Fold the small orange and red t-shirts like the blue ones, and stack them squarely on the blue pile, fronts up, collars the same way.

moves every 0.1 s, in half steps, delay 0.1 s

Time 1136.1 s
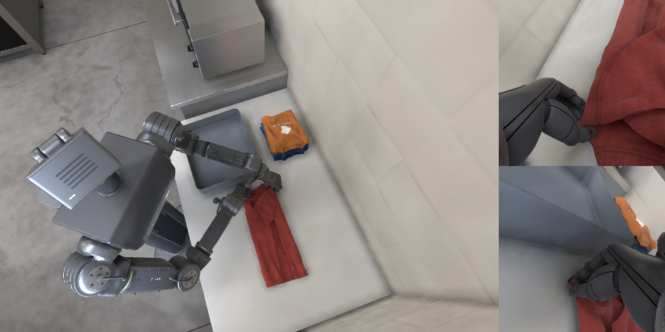C567 R477798342500600500531500595000t513531606i519542606m505543606r490538602l476540592e433742257 L512798350497600501405497532017t512478605i518446605m504449605r489454603l477450591e422748384

Lt501493499i500505500m500504500r500506499l500505500
Lt500493499i500505500m500504500r500505500l500505500
Lt500495500i500505500m500504500l500505500
Lt500495500i500505500m499504500l500505500
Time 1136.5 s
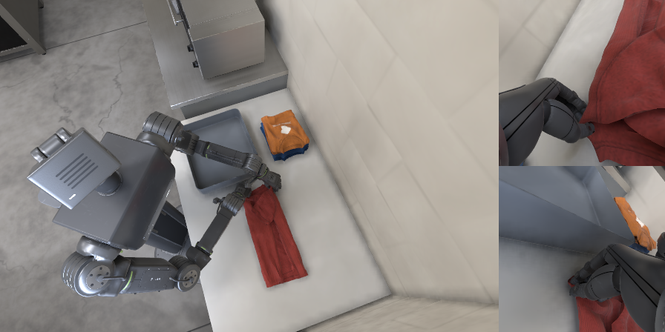C567 R477798342500600500531500595000t513531606i519542606m505543606r490538602l476540592e433742257 L512798350497600501405497532008t512473604i518451605m504453605r489461602l477455592e422748384

Lt500495500i500506500m499504500
Lt500493500i500506499m500505500
Lt500498499i500507498m500505500
Lt501491497i499505498m501502499
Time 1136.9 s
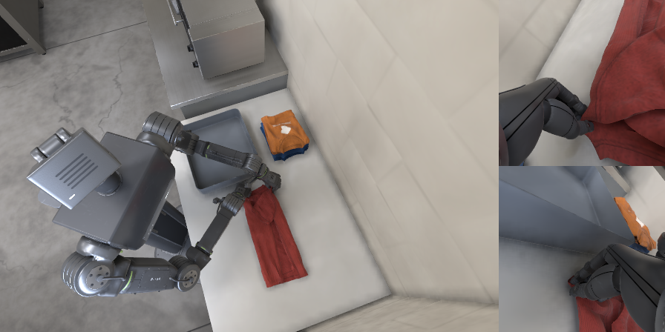C567 R477798342500600500531500595000t513531606i519542606m505543606r490538602l476540592e433742257 L512797350497600501405497532001t512471606i518456606m503458606r489462602l477460592e422748384

Lt502481493i498510496m501505497
Lt503473489i498513494m501506496
Lt503473489m500507496
hold
hold
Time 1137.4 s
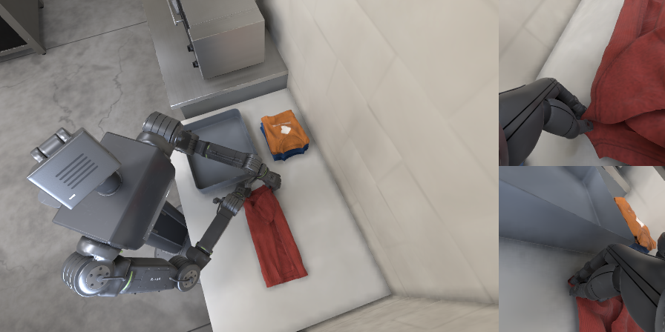C567 R477798342500600500531500595000t513531606i519542606m505543606r490538602l476540592e433742257 L512797350497600501405497532000t512469605i517458605m503458606r489462602l477460592e422748384

Li500514494
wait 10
R497490497 L499492498499502498500
R498476493e514492483 L499476496499504498500
R499454487e527484467 L503454488499508496500
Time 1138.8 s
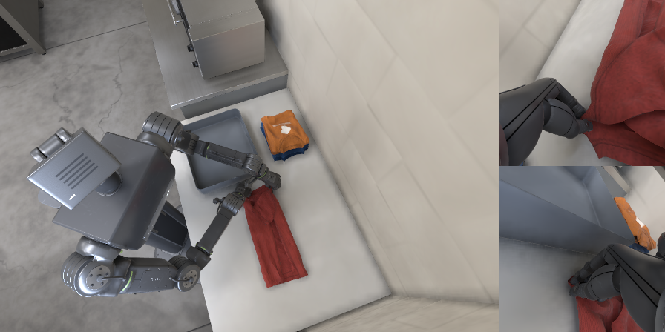C567 R477797342500600500531500595000t513531606i519542606m505543607r490538602l476540592e433742257 L512797350498600501405497532000t511469605i515458605m502458606r489462602l477460592e422748384

R501438478 L504436483499510496500
R504430468e516488461 L507428473499512496500
R508430459 L509428465499512498500
R512434451 L510434459500510500500
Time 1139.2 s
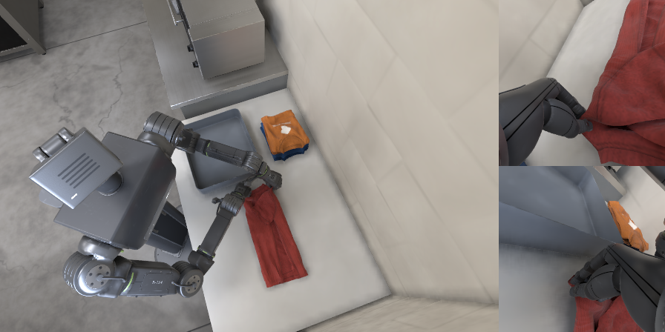C567 R477790340500600500531500595000t513531606i519542606m505543607r490538602l476540592e437740252 L513790348500600500407500536000t511469605i515458605m502458606r489462602l477460592e423748386

R517440447 L513438454500510500500
R518444443 L515444448500510500500
R518450436 L518448445500510500500
R518454434500502500500 L517452440500510500500
